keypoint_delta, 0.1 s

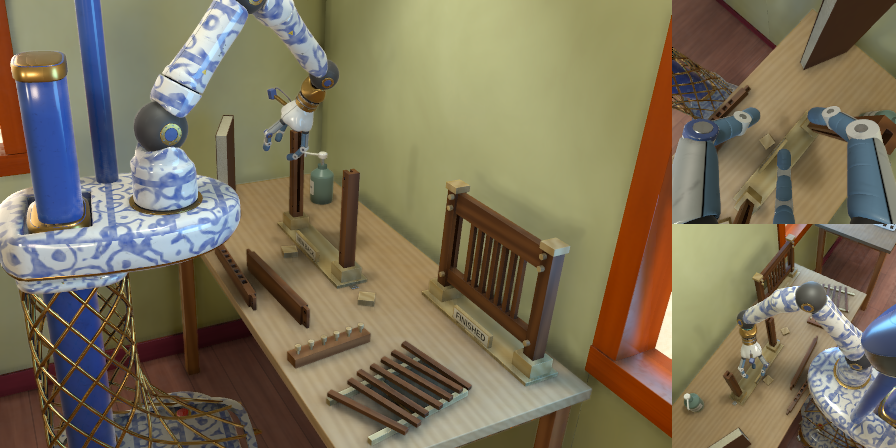R -128 645 1787, -46 85 24, 73 21 65, 62, tips 0 -39 147, 34 20 147, -34 20 147. Base. Camera 1635, 2 44 90, 100 -4 0

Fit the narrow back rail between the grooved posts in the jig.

R461531501510509470515515476t500499500i500501499m500500500
